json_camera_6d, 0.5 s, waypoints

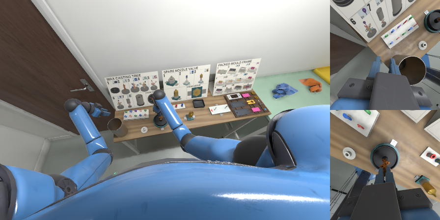R -36 29 851, 0 52 86, 64 -66 40, 8. L -420 19 792, 28 19 94, 75 57 -34, 27. Base. Camera 875, 0 -51 -86
{"right": {"position": [-0.036, 0.029, 0.851], "rotation": [-0.769, -0.548, 0.331, 0.640, -0.658, 0.396], "gripper": 0.008}, "left": {"position": [-0.420, 0.019, 0.792], "rotation": [0.600, -0.800, -0.019, 0.750, 0.570, -0.336], "gripper": 0.027}, "base": [0.000, 0.000, 0.000]}

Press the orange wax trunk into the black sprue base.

{"right": {"position": [-0.036, 0.036, 0.862], "rotation": [-0.769, -0.548, 0.331, 0.640, -0.658, 0.397], "gripper": 0.000}, "left": {"position": [-0.420, 0.019, 0.792], "rotation": [0.600, -0.800, -0.019, 0.750, 0.570, -0.336], "gripper": 0.027}, "base": [0.000, 0.000, 0.000]}
